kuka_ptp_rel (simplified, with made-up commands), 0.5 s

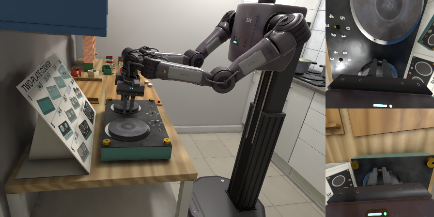R joints 44 -10 -16 53 -2 -93 -69, 650 -57 82, 9 -4 -100, -100 1 -9, 14. L joints 43 -8 -12 55 -17 -94 -58, 647 75 82, 8 4 -100, 100 0 8, 14. Torso joints 825. Base. Camera 733 985 496, -23 -89 -40, -97 21 10

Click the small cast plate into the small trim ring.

R: PTP_REL {A1 0.75, A2 -0.13, A3 0.26, A4 -2.13, A5 -0.05, A6 1.23, A7 -0.07}
R: GRIP(14.8)
L: PTP_REL {A1 0.81, A2 -0.01, A3 -0.25, A4 -2.26, A5 0.28, A6 1.36, A7 -0.06}
L: GRIP(14.6)
